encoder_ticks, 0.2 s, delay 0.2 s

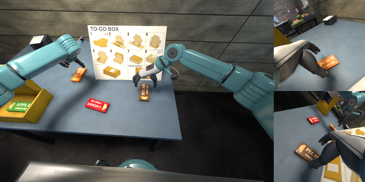R joints 78 22 -78 77 94 -60 -42, 522 -15 874, 0 0 -100, 2 100 0, 85, tips 15 -3 124, 22 97 125, 4 96 125. L joints 73 45 -69 81 31 -93 125, 624 404 897, 34 -3 -94, -6 -100 0, 85, tips 15 3 124, 21 -96 126, 4 -97 125. Torso joints 279. Base. Head 4 54. Camera 152 5 1325, 59 4 -81, 7 -100 0
2932,2297,1165,2927,3117,1360,1572,85,15,-3,124,22,97,125,4,96,125,2876,2557,1269,2969,2398,992,3470,85,15,3,124,21,-96,126,4,-97,125,279,0,0,2048,2094,2662

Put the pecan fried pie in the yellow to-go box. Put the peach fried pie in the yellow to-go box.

2932,2297,1165,2927,3117,1360,1571,85,15,-3,124,22,97,125,4,97,125,2863,2547,1267,2910,2388,1039,3455,84,15,3,124,21,-96,126,4,-97,125,279,0,0,2048,2095,2662
